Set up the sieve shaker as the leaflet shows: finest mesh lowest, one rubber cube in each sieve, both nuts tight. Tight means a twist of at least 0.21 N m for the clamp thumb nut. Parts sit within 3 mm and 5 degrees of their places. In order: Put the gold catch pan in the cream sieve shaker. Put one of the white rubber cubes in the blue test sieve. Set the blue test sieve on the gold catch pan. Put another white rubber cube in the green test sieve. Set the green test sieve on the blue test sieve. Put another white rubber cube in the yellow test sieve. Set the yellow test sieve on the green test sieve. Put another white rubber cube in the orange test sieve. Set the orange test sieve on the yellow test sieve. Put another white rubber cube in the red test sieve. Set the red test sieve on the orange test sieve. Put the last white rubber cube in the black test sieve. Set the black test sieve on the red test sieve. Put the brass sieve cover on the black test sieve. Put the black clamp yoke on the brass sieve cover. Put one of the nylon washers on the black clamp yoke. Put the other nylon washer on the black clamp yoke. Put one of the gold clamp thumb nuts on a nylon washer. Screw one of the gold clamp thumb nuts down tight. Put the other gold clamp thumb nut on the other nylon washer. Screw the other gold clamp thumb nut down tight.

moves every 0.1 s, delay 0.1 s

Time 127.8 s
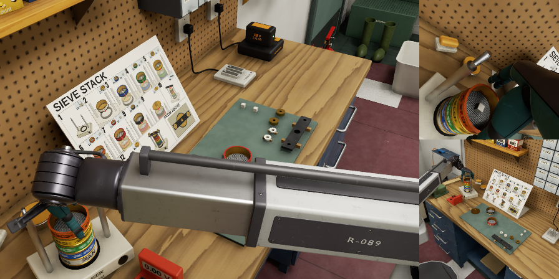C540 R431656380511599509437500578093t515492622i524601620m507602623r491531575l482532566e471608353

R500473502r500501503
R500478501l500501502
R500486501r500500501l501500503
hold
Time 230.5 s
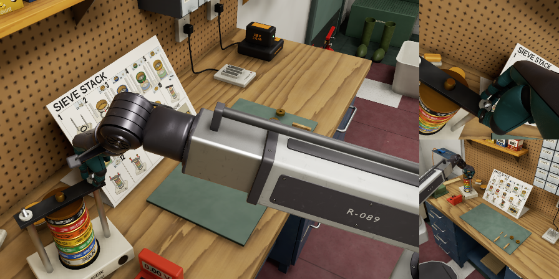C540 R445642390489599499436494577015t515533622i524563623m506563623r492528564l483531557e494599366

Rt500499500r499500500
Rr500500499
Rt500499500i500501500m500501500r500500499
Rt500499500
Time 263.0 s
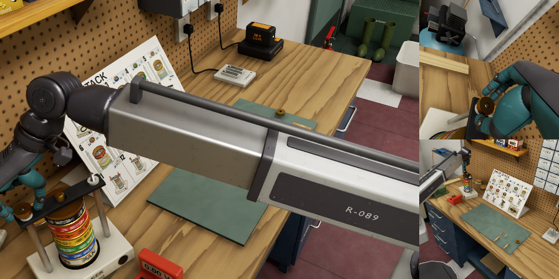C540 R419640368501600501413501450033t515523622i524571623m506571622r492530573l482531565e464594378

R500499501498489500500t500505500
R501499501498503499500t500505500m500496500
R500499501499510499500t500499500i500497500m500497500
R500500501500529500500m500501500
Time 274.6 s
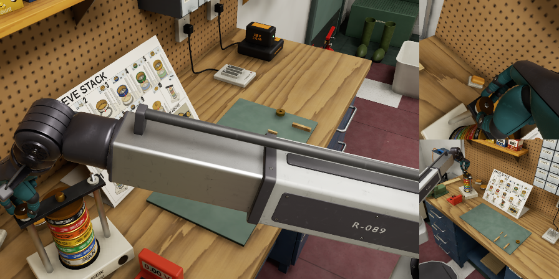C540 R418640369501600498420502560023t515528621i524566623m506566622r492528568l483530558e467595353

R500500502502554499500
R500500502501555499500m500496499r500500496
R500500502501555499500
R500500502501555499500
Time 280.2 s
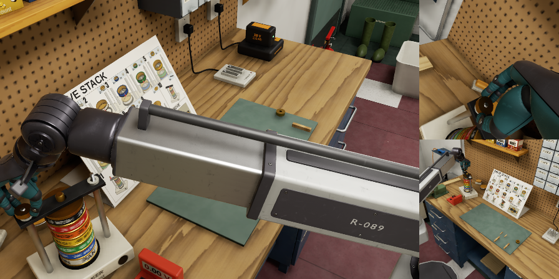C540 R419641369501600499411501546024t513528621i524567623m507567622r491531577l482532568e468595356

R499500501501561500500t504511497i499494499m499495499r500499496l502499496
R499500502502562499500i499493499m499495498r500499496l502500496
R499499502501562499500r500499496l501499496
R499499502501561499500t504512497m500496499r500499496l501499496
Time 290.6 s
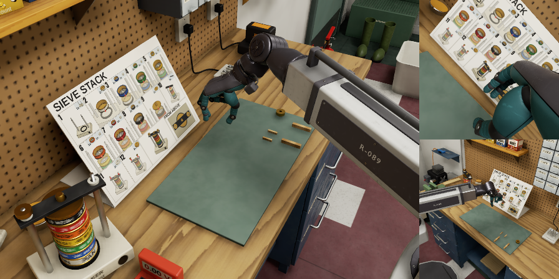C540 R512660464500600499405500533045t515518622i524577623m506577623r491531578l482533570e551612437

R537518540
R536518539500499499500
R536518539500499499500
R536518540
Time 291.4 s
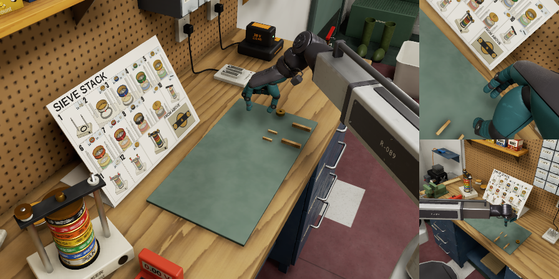C540 R543675497499600500404500529045t515518622i524577623m506577623r491531578l482533570e576625468

R536518538
R536518539500499500500
R533517536
R526515528
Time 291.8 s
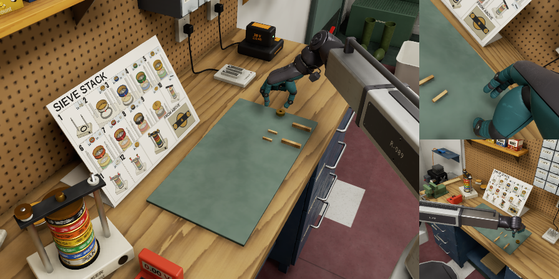C540 R559682513499600499404499528045t515518622i524577623m506577623r491531578l482533570e588631484

R517512519501500499500
R507507509
hold
hold
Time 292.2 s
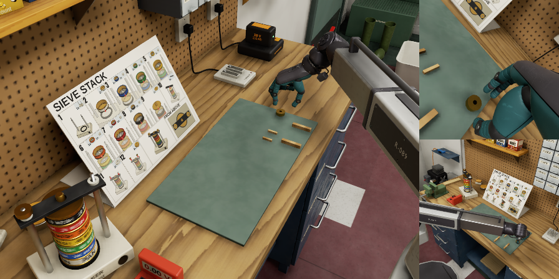C540 R563686518500600500404500528045t515518622i524577623m506577623r491531578l482533570e592634489

hold
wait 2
R498500499
hold
hold
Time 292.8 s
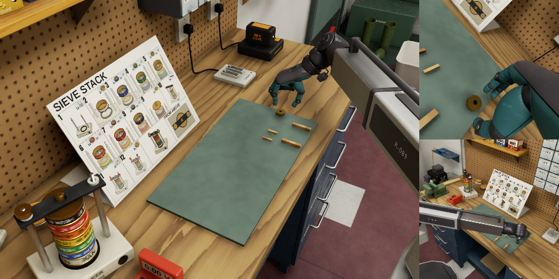C540 R563686518500600500404500528045t515518622i524577623m506577623r491531578l482533570e592634488

hold
R494508498499499500500
R490515496
R491518496
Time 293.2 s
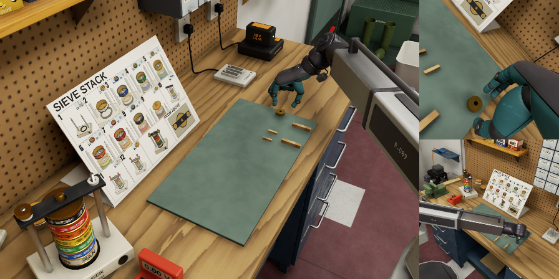C540 R562688517500600499404500527045t515518622i524577623m506577623r491531578l482533570e590637488

R495516498
R498510499
R499504500
hold
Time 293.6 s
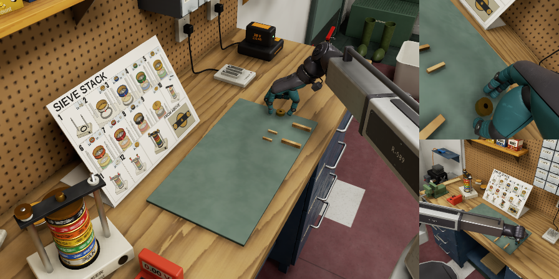C540 R560693516500600499404500527045t515518622i524577623m506577623r491531578l482533570e589640488

Rt500501500i500497500m500498500
Rt500505500i500494500m500494500
Rt500508500i500491500m500491500
Rt500511500m500490500
Rt500510500i500493500m500494500
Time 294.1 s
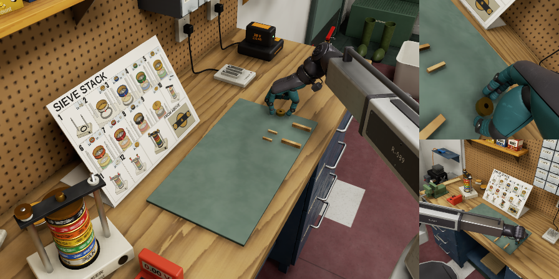C540 R560693516500600499404500527032t515523622i524570623m506570623r491531578l482533570e589640488

Rt500500499
Rt500503498i500496499m500497498r500500498
Rt501508497i499495499m500494498r500499496l501499497
Rt501512497
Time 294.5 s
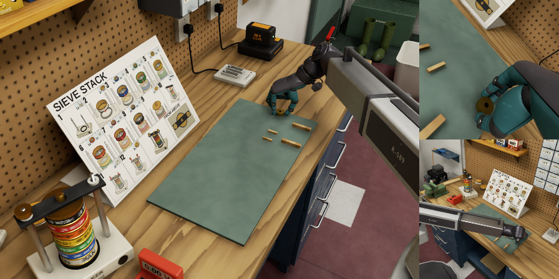C540 R560693516500600499404500527025t515526622i524566623m506566623r491531578l482533570e589640488

Rt501509498m500497499r500499496l502499496
Rt501509498i500495499m500496499r500499496l502500496
Rm499495498r500499496l502500496
Rr500499496l501499496
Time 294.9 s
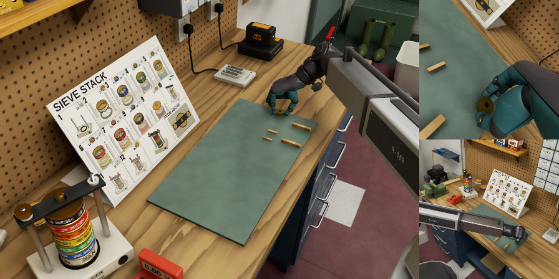C540 R560693516500600499404500527024t515528622i524566623m507566623r491530574l483531565e589640488

R499498500i499496499r500499496l500499496
R499488499
R497477497r500499496l500500497
R487470487500499500500r500499496
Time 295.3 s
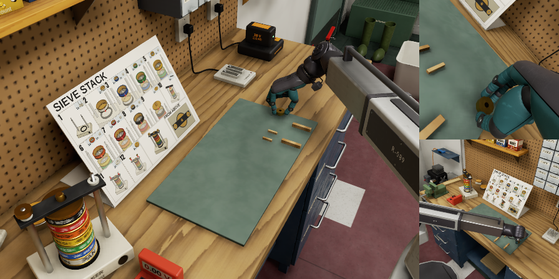C540 R560691516500600499404500527023t515527622i524565623m506565622r492529570l483531560e589639488

R476469476500498500500
R468473467500498500500t500509497r500500496l500500499
R465477464500498500500t500510497i499495499
R464479462500498500500t500512497i499494499m500495499
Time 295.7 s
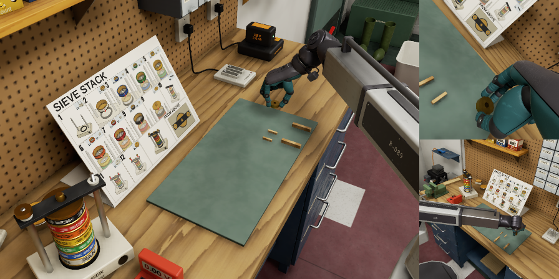C540 R550678505500600500403500525023t515528622i524565623m506565622r492528566l483531557e579626475

R463479462500498500500t501513496i499493499m500494498r500501497
R463480462499498500500
R464480463499497500500
R464481463499494500500
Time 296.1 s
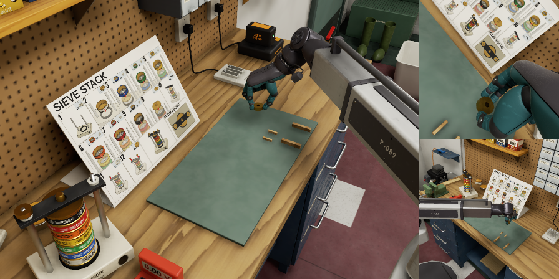C540 R535669489500600500402500522022t515528621i524565623m506566623r492529564l483531557e567619461

R463480463500491501500
R463480462500490501500
R463480462499489500500
R464481462499489500500
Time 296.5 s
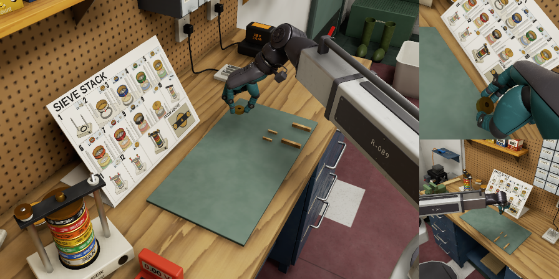C540 R519661473500600500400500510022t515528621i524565623m506566623r492529564l483531557e554612450

R463481462499489500500
R463480462500489501500
R464480463499489501500
R464480463499490501500
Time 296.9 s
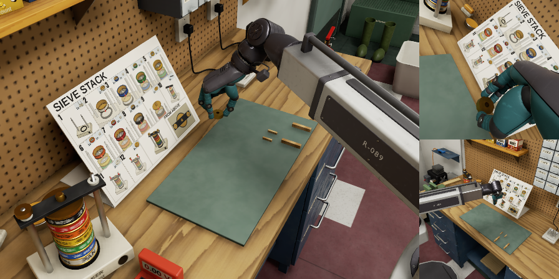C540 R506654459501600501400501496022t515528621i524565623m506566623r492529564l483531557e545607442

R463481463499490500500
R463481463500489500500
R464481463500489500500
R464480463499489501500
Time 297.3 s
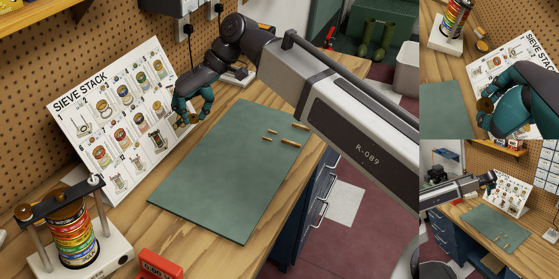C540 R490646443501600501402501480022t515528621i524565623m506566623r492529564l483531557e531600432

R463480463499489501500
R463482462499490500500
R463483462499490500500
R463486462499489501500
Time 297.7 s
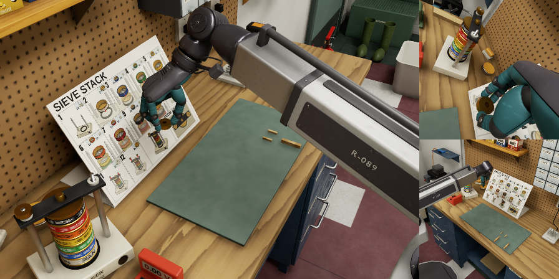C540 R473637425501600501407501464022t515528621i524565623m506566623r492529564l483531557e512591420

R462488461499489501500
R462491461500489501500
R462494461500489500500t501511497i499492498
R462496461499489500500
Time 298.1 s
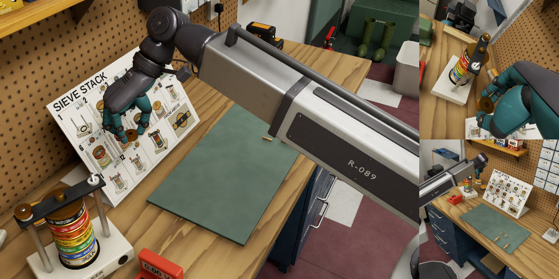C540 R459632411501600501413501451022t515528621i524565623m506566623r492529564l483531557e500588413

R465498464499489501500
R474505473499492501500
R485511484499495501500
R494509494
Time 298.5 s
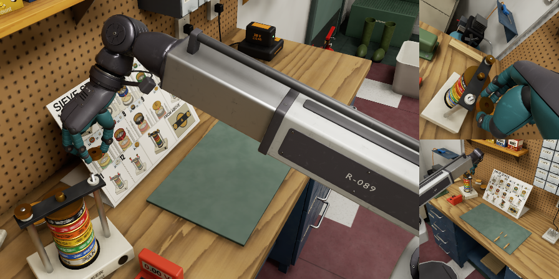C540 R444633395501600500421501438022t515528622i524565623m506565622r492529564l483531557e484589402

Rt501511497i498494499m501494498
R500500502t501508498i499495499m501496499
hold
hold
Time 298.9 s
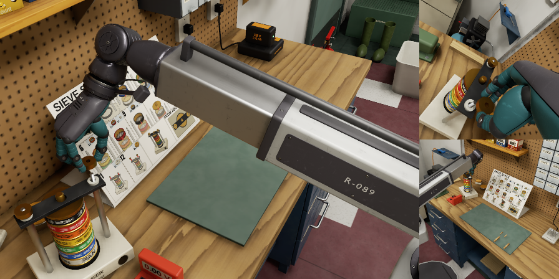C540 R443634394500600500422500437023t515527622i524565623m507566623r492529564l483531557e483590402

Ri499495499
R501500502
R502500503
hold
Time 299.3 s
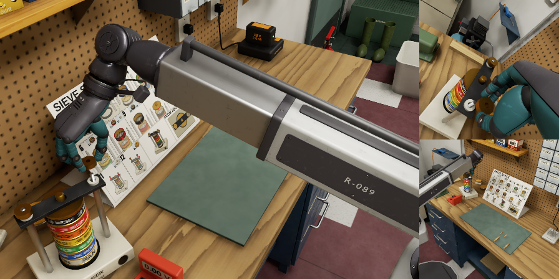C540 R443634394500600500422500437023t515527622i524565623m507566623r492529564l483531557e484590403

hold
hold
R500499500
R501499498
R502500497
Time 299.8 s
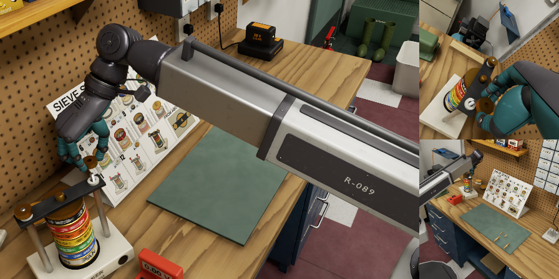C540 R443634394500600500422500437023t515527622i524565623m507566623r492529564l483531557e484590402

R502500496
R502501496499500500500
R502501496
R502502497
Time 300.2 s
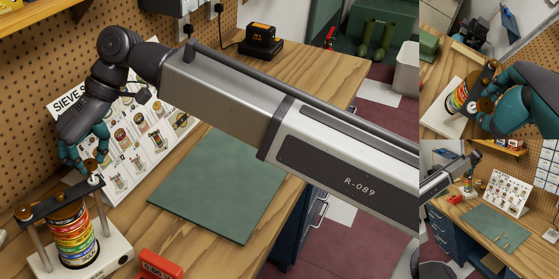C540 R444635392500600500422500437023t515527622i524565623m507566623r492529564l483531557e484590401

R501502499
R501503500
R500503501
R500503501
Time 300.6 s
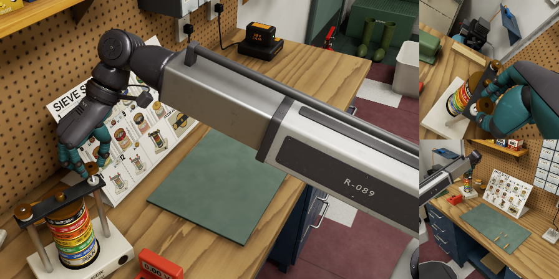C540 R445636391500600499422499437023t515527622i524565623m507566623r492529564l483531557e485592400

R500504501
R501505501
R501506501
R500505501
